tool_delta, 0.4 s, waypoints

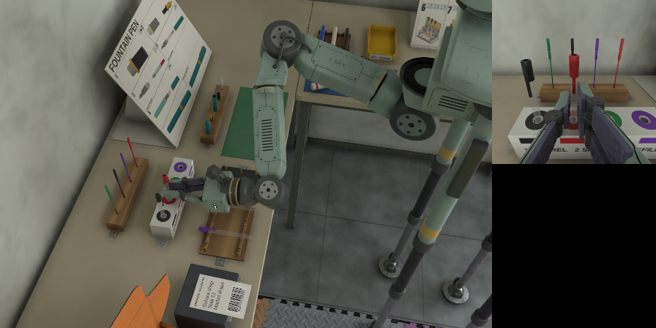R -179 993 719, -96 22 19, 19 0 98, 8. Camera 1865, 0 78 63, 100 0 0

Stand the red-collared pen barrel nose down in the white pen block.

R494500501500500500492
